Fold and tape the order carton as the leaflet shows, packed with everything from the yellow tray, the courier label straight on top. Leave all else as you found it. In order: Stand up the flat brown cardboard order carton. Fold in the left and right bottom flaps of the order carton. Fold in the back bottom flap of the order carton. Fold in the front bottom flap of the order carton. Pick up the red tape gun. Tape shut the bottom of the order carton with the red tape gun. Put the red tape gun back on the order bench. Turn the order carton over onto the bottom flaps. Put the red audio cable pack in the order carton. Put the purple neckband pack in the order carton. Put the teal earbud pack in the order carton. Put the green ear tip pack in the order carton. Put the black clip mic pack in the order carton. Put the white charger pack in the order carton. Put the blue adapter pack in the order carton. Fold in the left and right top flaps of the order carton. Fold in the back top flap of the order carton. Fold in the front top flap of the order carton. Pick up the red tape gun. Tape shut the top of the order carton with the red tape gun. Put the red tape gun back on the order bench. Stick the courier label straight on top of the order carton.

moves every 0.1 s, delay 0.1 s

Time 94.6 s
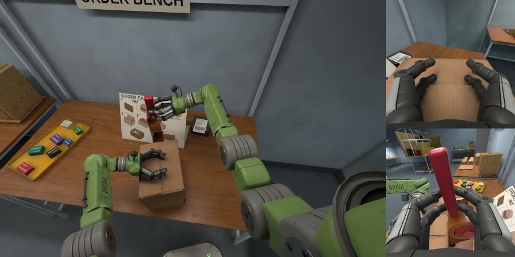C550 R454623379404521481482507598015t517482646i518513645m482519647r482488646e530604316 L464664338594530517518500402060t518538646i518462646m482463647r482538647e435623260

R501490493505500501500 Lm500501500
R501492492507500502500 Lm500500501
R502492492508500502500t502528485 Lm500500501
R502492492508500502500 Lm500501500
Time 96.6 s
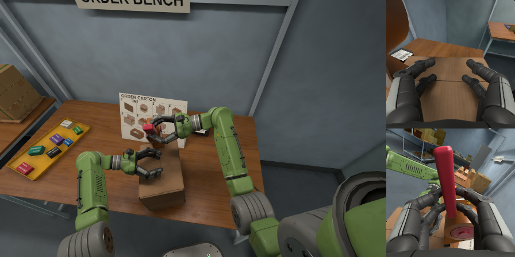C550 R460618347402519491484458589015t518483646i518514646m482516646r482485646e538624279 L457660337591538517518500402060t518538646i518462646m482462647r482533647e435621258

L464504492
L480515496m500499500r500502500
R501504496e500499502 L495518499e497510503
R504505484e503505486 L501511499e500507501
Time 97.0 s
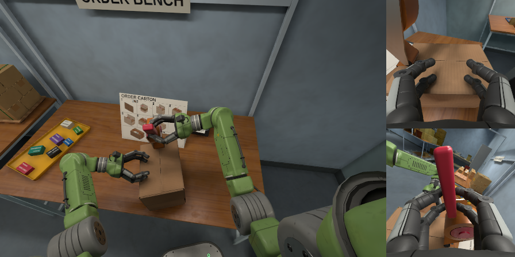C550 R460618347402519491484458589015t518483646i518514646m482516646r482485646e538624280 L446663334590541516518500402060t518538646i518462646m482463647r482538646e430619261

R506505472499500500500 L502507497m500499500e501503499
R506506466 Le501502499
R506507466499500500500 Lr500498501
R506507465500500500500
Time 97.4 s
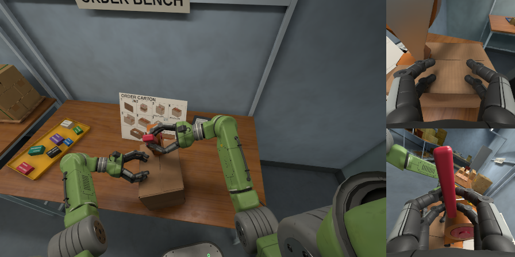C550 R462618334402519492484456588015t518483646i518514646m482517646r482485646e540627267 L445663335590541517518500402060t518538646i518462646m482461646r482538646e429619262

R505506470
R503505484 L501507498500500501500
R501504496497499500500 Lm500501500
hold
